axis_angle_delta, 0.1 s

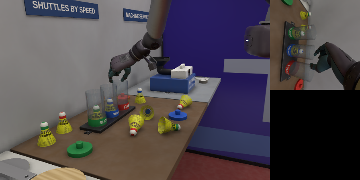R 644 -53 976, 45 -46 -77, 73 68 2, 20, tips 15 23 124, 15 71 125, 7 44 74, -10 40 66, -22 39 60. Base. Camera 229 798 1172, 35 -90 -25, -93 -36 -4

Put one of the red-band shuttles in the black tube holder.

position: -5.1 -3.3 -1.2; rotation: 0.03 0.02 -1.00 13.3; gripper: 2.3; thumb: 0.0 -0.3 0.0; index: 0.0 0.2 0.0; middle: 0.0 0.0 0.0; ring: 0.0 0.0 0.0; little: 0.0 0.0 -0.1
base: 0.0 0.0 0.0
